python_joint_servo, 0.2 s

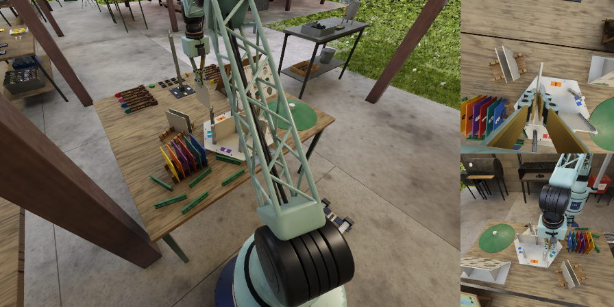R joints 19 51 62 0 68 -18, 960 -316 340, -1 0 -100, -1 -100 0, 4. Torso joints 160. Base. Camera 43 162 848, 53 -40 -74, -61 -80 0
arm.servo_j([0.327, 0.895, 1.077, 0.000, 1.181, -0.315])
arm.gripper.move(0.004)
torso.move(0.160)
base.move(0.000, 0.000, 0.000)

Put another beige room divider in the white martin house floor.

arm.servo_j([0.369, 0.877, 1.087, -0.002, 1.203, -0.224])
arm.gripper.move(0.000)
